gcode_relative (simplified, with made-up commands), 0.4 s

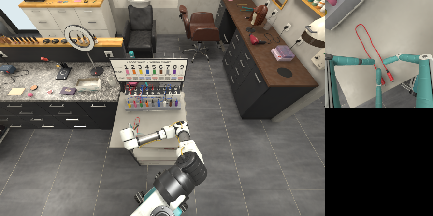R 517 -183 917, 28 -27 -92, -91 23 -34, 24, tips 0 -18 167, 16 9 167, -16 9 167. Base. Head -42 57. Camera 26 -53 2044, 40 -35 -85, -66 -75 0

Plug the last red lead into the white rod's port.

G91 G1 X-19.7 Y20.3 Z-27.8 A9.9 B10.1 C0.9 S24.5
